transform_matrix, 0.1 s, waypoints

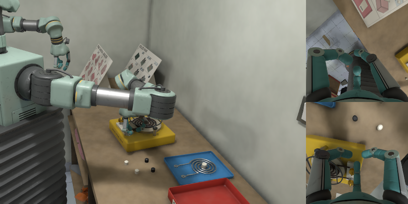R 388 -334 106, 9 -13 -99, -57 80 -16, 25, tips 0 -21 132, 18 10 132, -18 10 132. L 537 216 238, 25 0 -97, 68 -71 18, 10, tips 0 -1 147, 16 -9 108, -17 -9 108. Base. Camera -585 -945 756, 81 44 -40, 50 -86 8
right matrix: -0.814 -0.573 0.095 0.388 -0.580 0.803 -0.134 -0.334 0.000 -0.164 -0.986 0.106; gripper: 0.025; thumb: 0.000 -0.021 0.132; index: 0.018 0.010 0.132; middle: -0.018 0.010 0.132
left matrix: 0.683 0.685 0.255 0.537 0.709 -0.706 -0.001 0.216 0.179 0.182 -0.967 0.238; gripper: 0.010; thumb: 0.000 -0.001 0.147; index: 0.016 -0.009 0.108; middle: -0.017 -0.009 0.108
base: 0.000 0.000 0.000

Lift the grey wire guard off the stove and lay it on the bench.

right matrix: -0.659 -0.719 0.222 0.467 -0.752 0.630 -0.192 -0.308 -0.002 -0.294 -0.956 0.124; index: 0.017 0.010 0.132; middle: -0.018 0.011 0.132
left matrix: 0.683 0.685 0.255 0.537 0.708 -0.706 -0.002 0.216 0.179 0.182 -0.967 0.239; index: 0.016 -0.009 0.109
